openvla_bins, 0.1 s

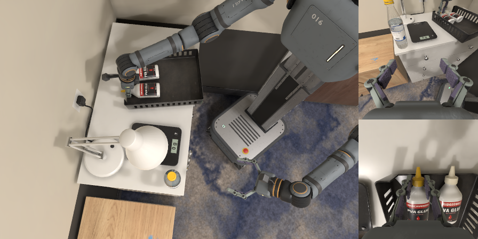R -228 -130 1183, -15 30 94, -4 -95 30, 28. L 199 201 970, -82 -17 54, 37 -89 28, 102. Camera 2077, 0 -30 -95

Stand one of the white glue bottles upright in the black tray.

130 126 121 127 116 132 42 128 128 128 128 128 128 245
